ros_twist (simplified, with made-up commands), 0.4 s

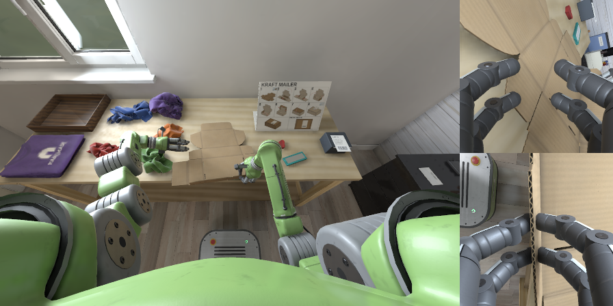R 403 -71 907, 8 27 -96, 98 16 13, 0, tips 18 -7 144, 18 5 143, -18 6 143, -18 -7 143. L 580 238 905, 15 -90 -42, -37 -44 82, 31, tips 19 24 147, 18 -23 147, -18 -23 147, -18 23 147. Base. Head 0 58. Camera 103 1 1599, 53 -1 -85, -1 -100 0

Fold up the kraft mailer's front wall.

right_twist: {linear: {x: 0.000, y: 0.000, z: 0.000}, angular: {x: 0.00, y: 0.00, z: 0.00}}
right_gripper: {position: 0.000}
right_thumb: {thumb_x: 0.000, thumb_y: 0.000, thumb_z: 0.000}
right_index: {index_x: 0.000, index_y: 0.000, index_z: 0.000}
right_middle: {middle_x: 0.000, middle_y: 0.000, middle_z: 0.000}
right_ring: {ring_x: 0.000, ring_y: 0.000, ring_z: 0.000}
left_twist: {linear: {x: 0.037, y: -0.001, z: -0.061}, angular: {x: -0.18, y: 0.54, z: 0.82}}
left_gripper: {position: 0.032}
left_thumb: {thumb_x: 0.000, thumb_y: 0.000, thumb_z: 0.000}
left_index: {index_x: 0.000, index_y: 0.000, index_z: 0.000}
left_middle: {middle_x: 0.000, middle_y: 0.000, middle_z: 0.000}
left_ring: {ring_x: 0.000, ring_y: 0.000, ring_z: 0.000}
cmd_vel: {linear: {x: 0.000, y: 0.000}, angular: {z: 0.000}}
head: {pan: 0.00, tilt: 0.00}
